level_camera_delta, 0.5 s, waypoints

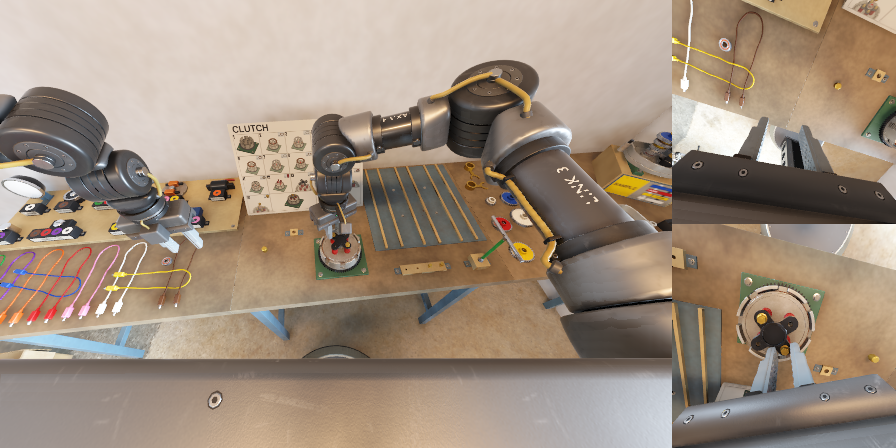R -7 527 351, 0 100 0, -85 0 -52, 19. L -345 446 262, 0 100 0, 98 0 22, 43. Base. Head 0 54. Camera 640, 0 81 58, 100 0 0

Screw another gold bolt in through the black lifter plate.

R519476496500475500507 L500500500 B500500500
